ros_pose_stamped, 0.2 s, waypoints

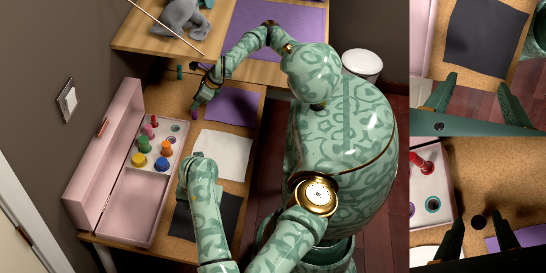R 521 -229 87, 47 2 -88, 2 -100 -1, 41. L 390 251 182, 1 -16 -99, -100 -1 -1, 60. Base. Camera 275 775 1113, 13 -63 -76, -98 -22 2
right_pose: {position: {x: 0.5212, y: -0.2294, z: 0.0868}, orientation: {x: -0.970, y: -0.006, z: -0.242, w: 0.008}}
right_gripper: {position: 0.0408}
left_pose: {position: {x: 0.3899, y: 0.2508, z: 0.1823}, orientation: {x: 0.710, y: -0.700, z: 0.059, w: 0.053}}
left_gripper: {position: 0.0597}
base: {forward: 0.0000, left: 0.0000, turn_left: 0.000}

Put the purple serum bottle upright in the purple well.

right_pose: {position: {x: 0.5232, y: -0.2296, z: 0.0708}, orientation: {x: -0.970, y: -0.007, z: -0.243, w: 0.008}}
right_gripper: {position: 0.0377}
base: {forward: -0.0002, left: 0.0000, turn_left: 0.000}
